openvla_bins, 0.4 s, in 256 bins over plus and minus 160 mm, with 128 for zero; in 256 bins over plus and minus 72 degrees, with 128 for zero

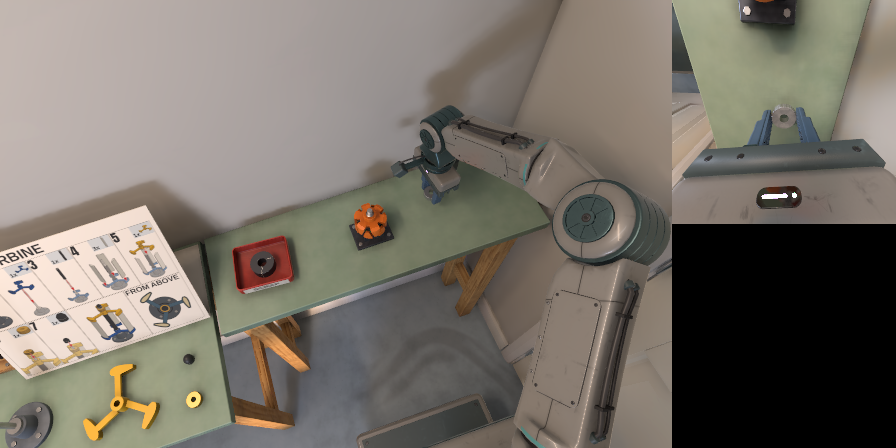R 221 -75 978, 10 45 89, -42 -79 45, 34. Base. Camera 907, -11 -46 -88

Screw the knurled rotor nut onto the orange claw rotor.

80 129 82 124 108 89 0 128 128 128
